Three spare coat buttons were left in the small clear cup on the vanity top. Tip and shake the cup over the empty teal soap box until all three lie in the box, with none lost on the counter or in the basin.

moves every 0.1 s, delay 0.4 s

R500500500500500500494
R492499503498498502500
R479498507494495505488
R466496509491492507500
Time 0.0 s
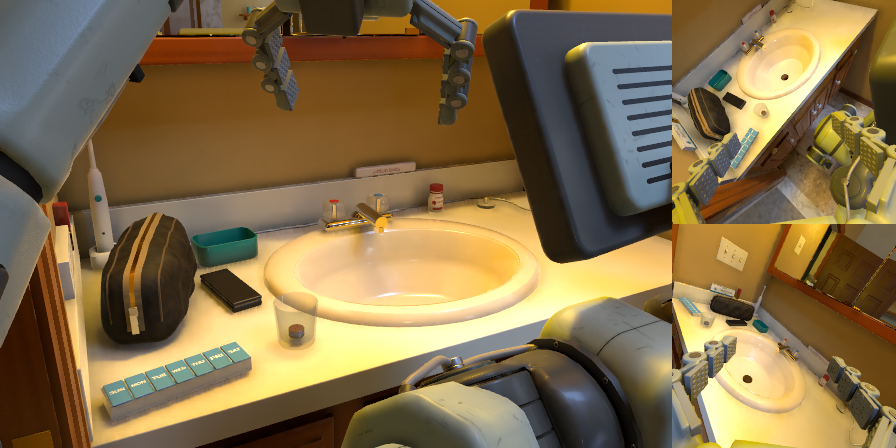C519 R611530446407507536534473590116e686608411 L506513360513573567597506475116e473528264

R458495508490490508482
R452493504490490507500
R448492500490489506476
R453493496492490504500
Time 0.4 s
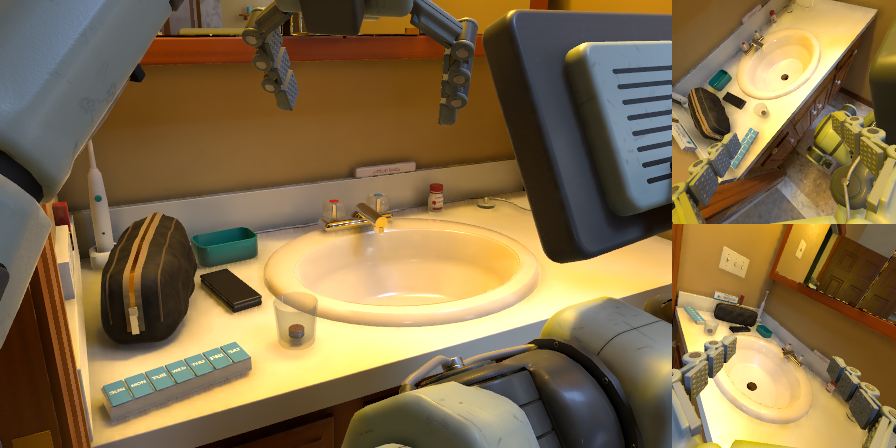C519 R602529448404504529528483594116e687605412 L506513360513573567597506475116e473528264

R462496494495492502500
R468496492496494501500e510458503
R471496492496495501500e509456501
R476498493497496501500e501473506
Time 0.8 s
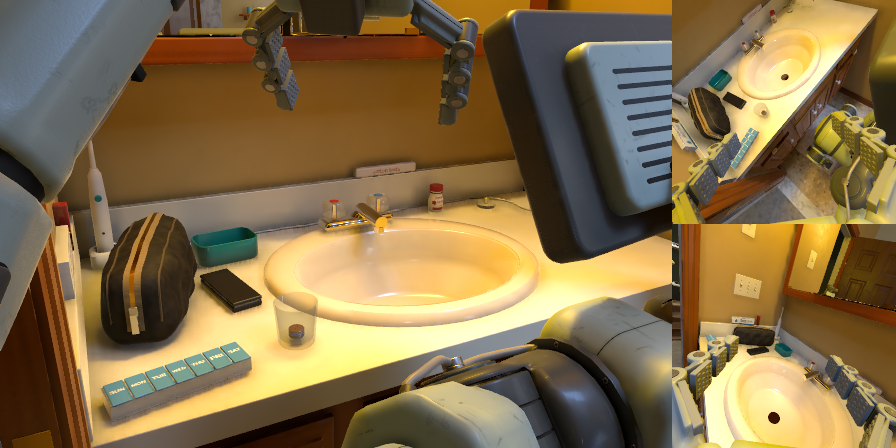C519 R580526449401500513513499599102e691591417 L506513360513573567597506475116e473528264

R480498494498496500500e492492515
R481498494498496500500e482504523
R480498493498496500500e479509525
R477499490498496499500e476506526
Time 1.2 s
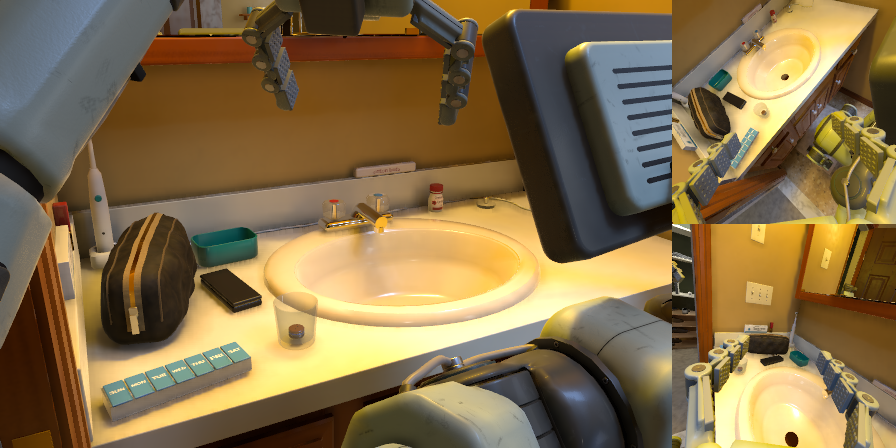C519 R568525445400500505505505600092e694575419 L506513360513573567597506475116e473528264

R467500484497494498500
R456501478497493496500
R452504474497493495500
R454506471498493494500
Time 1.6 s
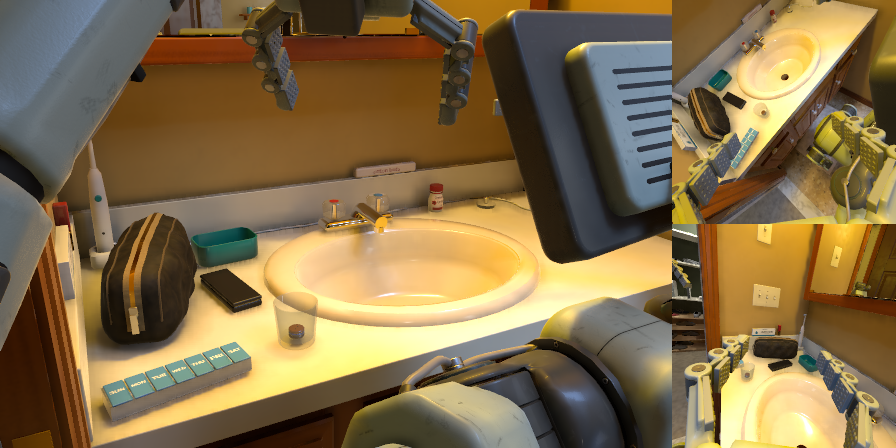C519 R557524441400501498498508600092e685577430 L506513360513573567597506475116e473528264

R457510470499493493500
R458514470499494493500
R459519470500495492500
R461522471501496491500
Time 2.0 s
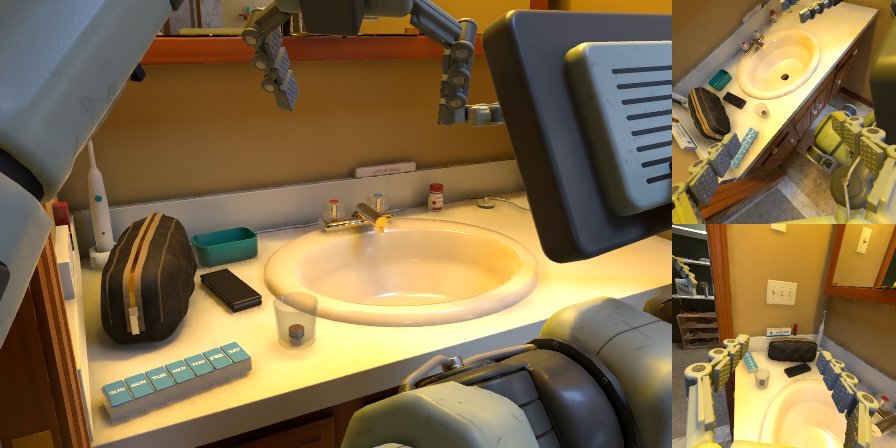C519 R538526431401508488489512599092e665574446 L506513360513573567597506475116e473528264

R464527473502498490500
R467533475502499489500
R470539478503499488500
R473543484505501487500
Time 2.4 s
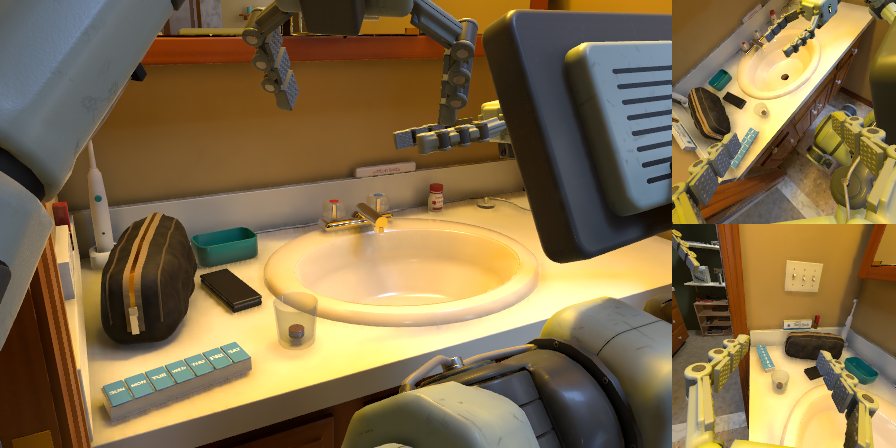C519 R520534418404521480482514597092e645569454 L506513360513573567597506475116e473528264

R478546492506503487500
R484548499506504487500e479493501
R490546507506505488500
R495541513506506489500
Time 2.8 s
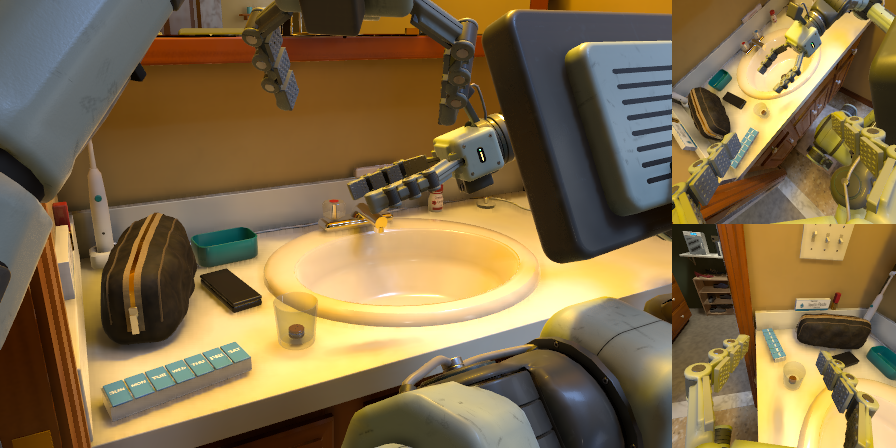C519 R505553408411541482485511598092e628565457 L506513360513573567597506475116e473528264

R499535517506506490500
R502526517505505493500
R502514510503503496500
hold
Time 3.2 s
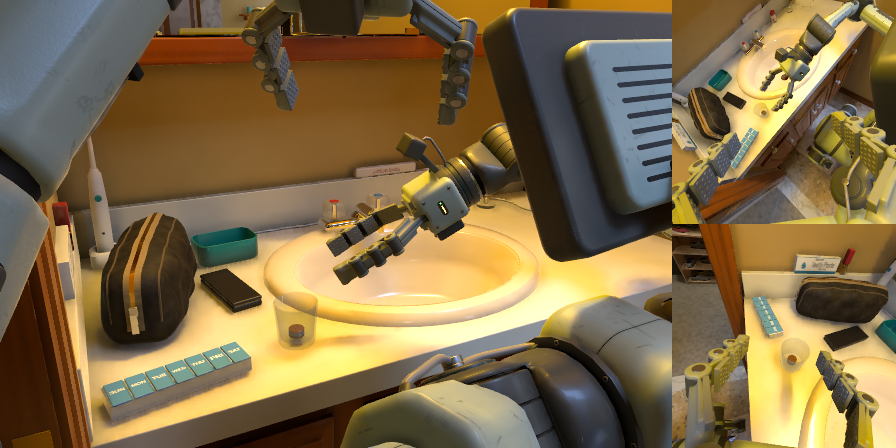C519 R501570411417556491493505600092e621563457 L506513360513573567597506475116e473528264

hold
hold
R490508499
R479516499
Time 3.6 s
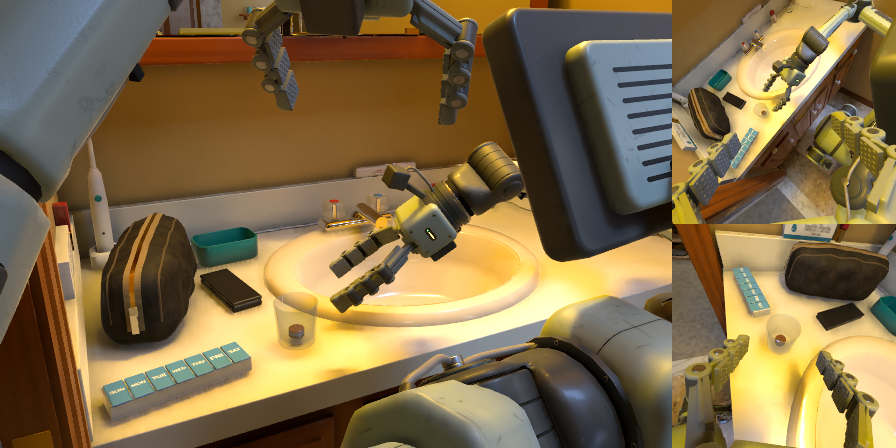C519 R501578415421561498498500600092e621563457 L506513360513573567597506475116e473528264

R474520499
R476519499
R479516499
R482514499500500500492
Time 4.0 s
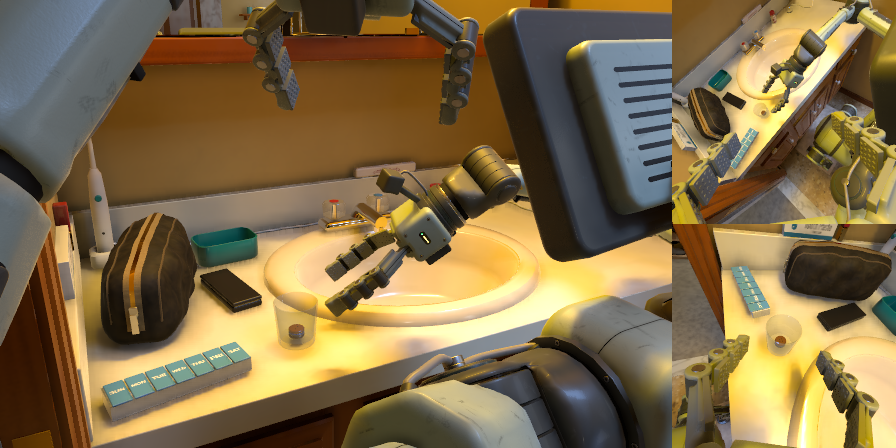C519 R497581415421562498498500600092e616565457 L506513360513573567597506475116e473528264

R486511500e491503499
R490508500500500501460
R495504500501500501460
R498502500500500500464
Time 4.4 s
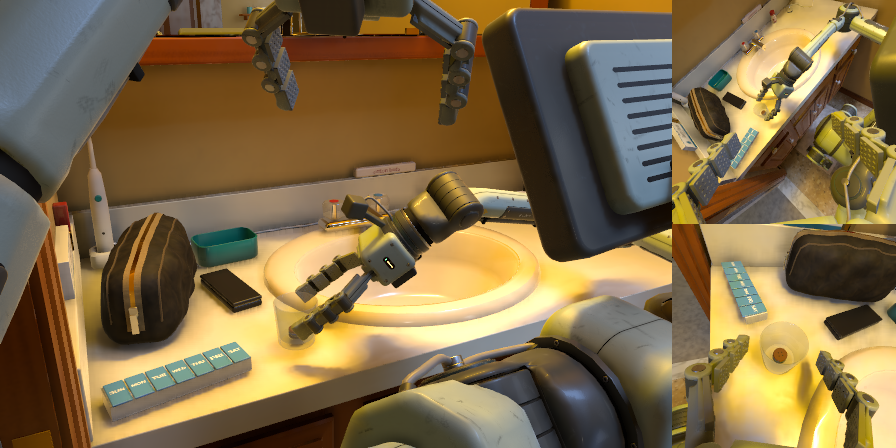C519 R487589415422562498498500600092e608569456 L506513360513573567597506475116e473528264

R499500500500500500500
hold
R499501500
hold
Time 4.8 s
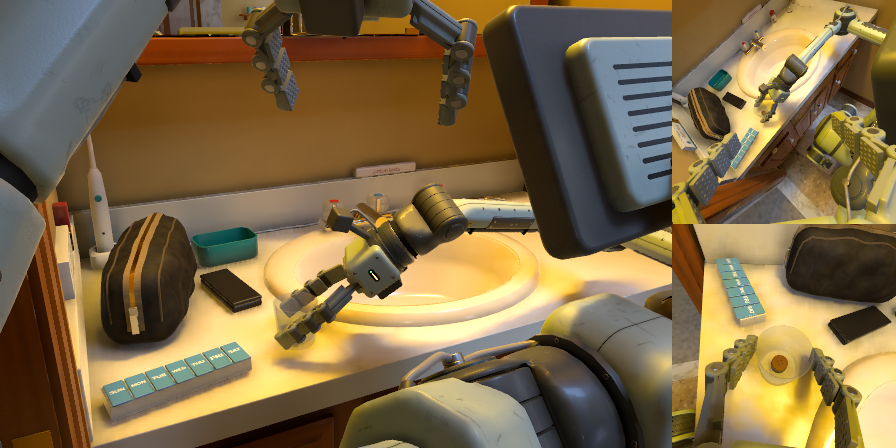C519 R484591415421562498498500600059e606570456 L506513360513573567597506475116e473528264

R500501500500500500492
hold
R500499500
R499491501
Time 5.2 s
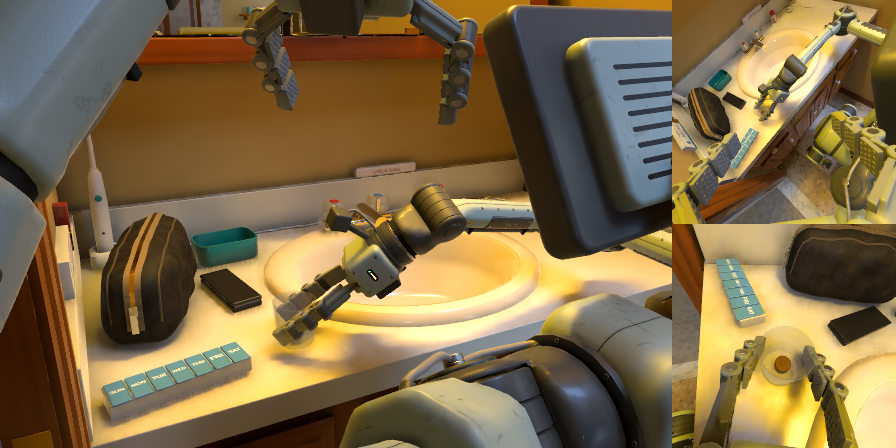C519 R484591415421561498498500600054e606570456 L506513360513573567597506474116e473528264

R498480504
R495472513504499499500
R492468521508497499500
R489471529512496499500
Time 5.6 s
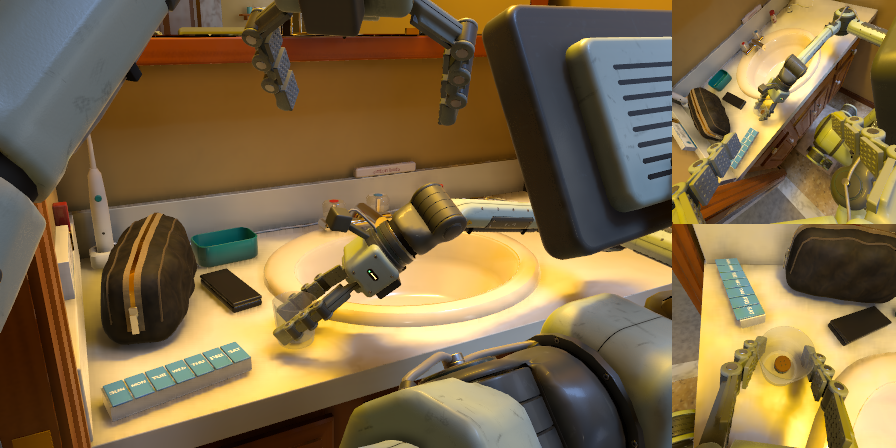C519 R484589415421561498498500600054e605569456 L506513360513573567597506474116e473528264

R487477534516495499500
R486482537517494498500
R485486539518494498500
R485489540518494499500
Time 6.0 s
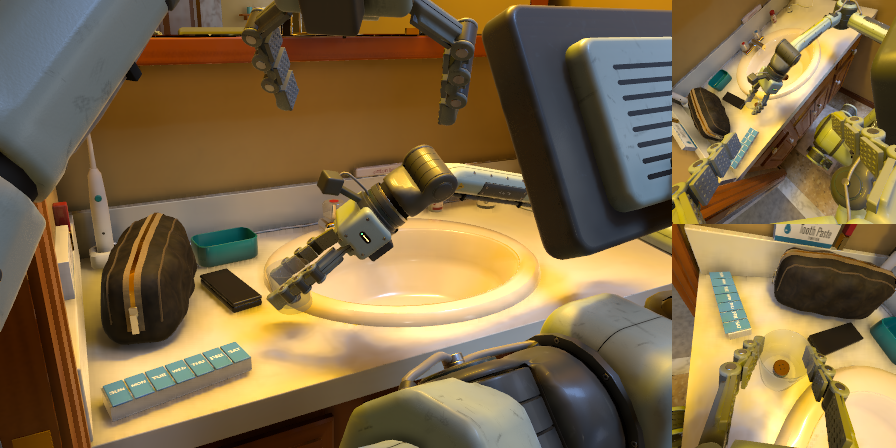C519 R481577423422563502494489599056e604560455 L506513360513573567597506475116e473528264

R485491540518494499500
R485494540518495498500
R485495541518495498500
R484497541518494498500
